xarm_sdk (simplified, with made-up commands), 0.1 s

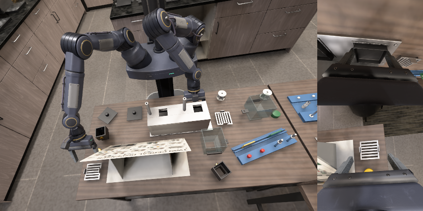R 658 -418 92, 55 -1 -84, -1 -100 0, 104. L 413 164 29, 46 0 -89, 0 100 0, 89. Base. Camera 896 22 832, -56 -7 -83, 6 99 -13
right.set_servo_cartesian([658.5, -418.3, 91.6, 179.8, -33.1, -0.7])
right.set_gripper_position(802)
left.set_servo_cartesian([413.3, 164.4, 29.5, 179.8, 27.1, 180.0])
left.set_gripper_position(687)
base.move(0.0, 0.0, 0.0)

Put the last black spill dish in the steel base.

right.set_servo_cartesian([672.3, -415.3, 68.9, 179.9, -33.0, -1.2])
left.set_servo_cartesian([413.4, 164.1, 28.5, 179.7, 27.1, 179.9])
left.set_gripper_position(803)
base.move(0.2, 0.1, 0.0)
